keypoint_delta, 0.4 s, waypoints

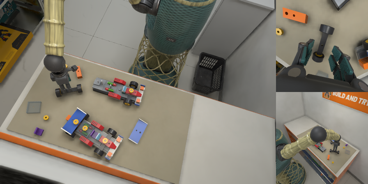R -290 975 458, -1 100 1, 27 1 -96, 55. Base. Camera 1083, 10 91 41, 99 -11 0

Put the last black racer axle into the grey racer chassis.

R503555481496489517488505547 B500500500
